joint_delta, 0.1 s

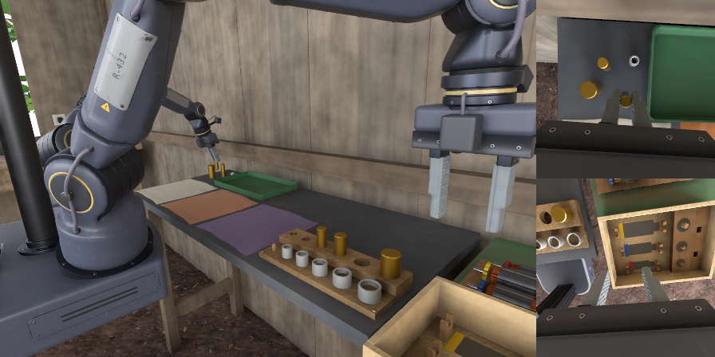R joints 48 23 0 65 -14 77 -47, 359 -622 215, 0 0 -100, 0 -100 0, 47. L joints 24 45 -1 64 -11 45 -22, 622 460 98, 34 0 -94, 0 -100 0, 15. Torso joints 502. Base. Camera -17 -752 359, 58 77 -26, 79 -62 -6

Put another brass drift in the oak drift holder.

L463461488557489489537496
